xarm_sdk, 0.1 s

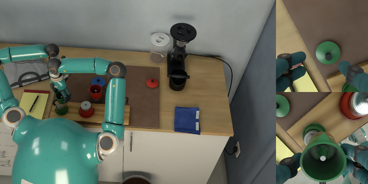R 324 113 167, 1 0 -100, -40 -92 0, 50, tips 0 -33 145, 12 34 147, -12 33 146. L 468 196 107, -1 0 -100, -27 -96 0, 46, tips 0 32 145, 12 -31 147, -12 -31 146. Base. Camera -628 -481 1551, 61 12 -78, 24 -97 4
right.set_servo_cartesian([324.4, 112.7, 166.9, -179.8, -0.3, -23.8])
right.set_gripper_position(334)
right.move_thumb(0.0, -33.3, 145.2)
right.move_index(11.5, 33.6, 146.8)
right.move_middle(-11.5, 33.3, 146.4)
left.set_servo_cartesian([468.1, 196.0, 107.0, 179.8, 0.4, -15.5])
left.set_gripper_position(308)
left.move_thumb(0.0, 31.9, 145.1)
left.move_index(11.5, -30.8, 146.5)
left.move_middle(-11.5, -30.9, 146.5)
base.move(0.0, 0.0, 0.0)

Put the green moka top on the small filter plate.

right.set_servo_cartesian([332.5, 130.0, 150.9, -179.4, -0.3, -23.8])
right.set_gripper_position(235)
right.move_thumb(0.0, -13.0, 140.2)
right.move_index(11.5, 16.9, 143.7)
right.move_middle(-11.5, 17.5, 143.4)
left.set_servo_cartesian([468.2, 195.3, 107.2, 179.8, 0.4, -15.5])
left.set_gripper_position(310)
left.move_thumb(0.0, 31.9, 145.3)
left.move_index(11.5, -31.0, 146.5)
left.move_middle(-11.5, -30.8, 146.5)
